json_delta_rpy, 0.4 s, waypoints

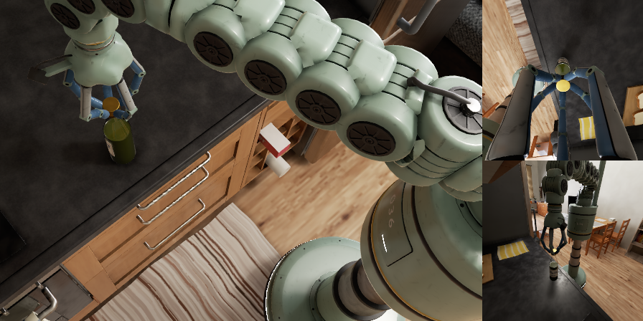R 630 -164 209, 2 0 -100, -35 -94 -1, 23, tips 0 -14 190, 15 -5 190, 11 15 191, -12 16 190, -16 -5 190. Camera 461 275 1045, -7 -39 -92, -99 -5 10

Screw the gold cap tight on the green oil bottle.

{"arm": {"position": {"x": 1.2, "y": 0.5, "z": 2.2}, "rotation": {"roll": 0.1, "pitch": -0.1, "yaw": 0.1}, "grip": 0.08, "thumb": {"thumb_x": 0.0, "thumb_y": -1.1, "thumb_z": 0.0}, "index": {"index_x": 1.1, "index_y": 0.0, "index_z": 0.1}, "middle": {"middle_x": 0.1, "middle_y": 0.1, "middle_z": 1.0}, "ring": {"ring_x": 0.0, "ring_y": 0.0, "ring_z": 1.0}, "little": {"little_x": -1.1, "little_y": 0.0, "little_z": 0.1}}}
